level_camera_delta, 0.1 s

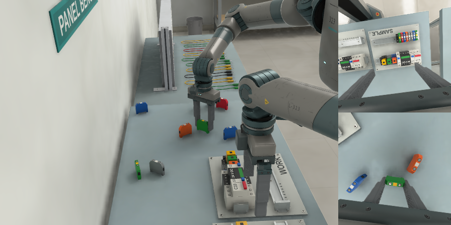R 97 801 1370, 0 100 0, -76 0 65, 55. L 162 587 694, 0 100 0, 0 0 -100, 128. Base. Camera 834, -3 47 88, 100 6 0

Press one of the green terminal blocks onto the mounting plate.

R510455478500496500490 L500500500500500500500 B500500500
